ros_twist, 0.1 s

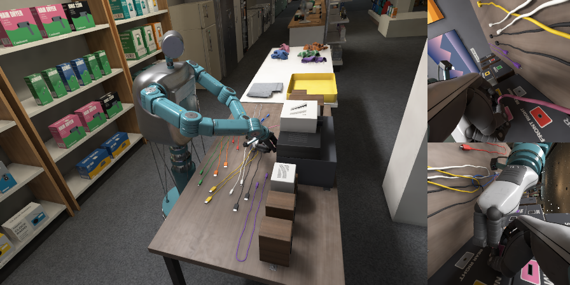R 677 -161 106, 58 -2 -81, -6 100 -6, 6, tips 19 32 107, 18 61 108, 6 45 63. L 650 -165 107, 94 -5 -35, 6 100 0, 0, tips 18 -36 107, 19 -52 109, 7 -44 66. Base. Camera 806 -1227 830, -35 78 -52, 94 33 -12

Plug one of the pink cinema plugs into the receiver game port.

right_twist: {linear: {x: -0.018, y: 0.000, z: 0.000}, angular: {x: 0.00, y: 0.00, z: 0.00}}
right_gripper: {position: 0.000}
right_thumb: {thumb_x: 0.000, thumb_y: 0.000, thumb_z: 0.000}
right_index: {index_x: 0.000, index_y: 0.000, index_z: 0.000}
right_middle: {middle_x: 0.000, middle_y: 0.000, middle_z: 0.000}
left_twist: {linear: {x: -0.012, y: 0.002, z: 0.000}, angular: {x: 0.00, y: 0.00, z: 0.00}}
left_gripper: {position: 0.000}
left_thumb: {thumb_x: 0.000, thumb_y: 0.000, thumb_z: 0.000}
left_index: {index_x: 0.000, index_y: 0.000, index_z: 0.000}
left_middle: {middle_x: 0.000, middle_y: 0.000, middle_z: -0.014}
cmd_vel: {linear: {x: 0.004, y: 0.000}, angular: {z: 0.00}}
